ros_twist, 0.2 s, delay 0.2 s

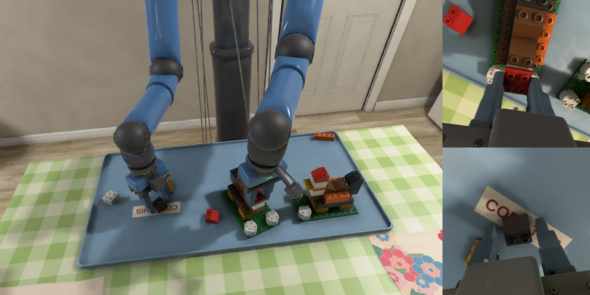R 493 -283 29, 8 7 -99, 70 -72 0, 47. L 566 -26 106, -8 -3 -100, -34 94 0, 31. Base. Camera 975 -134 674, -72 5 -69, 10 99 -4

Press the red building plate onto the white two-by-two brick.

right_twist: {linear: {x: 0.000, y: 0.000, z: 0.000}, angular: {x: 0.00, y: 0.00, z: 0.00}}
right_gripper: {position: 0.047}
left_twist: {linear: {x: -0.002, y: 0.001, z: 0.033}, angular: {x: 0.00, y: 0.00, z: 0.00}}
left_gripper: {position: 0.000}
cmd_vel: {linear: {x: 0.000, y: 0.000}, angular: {z: 0.00}}
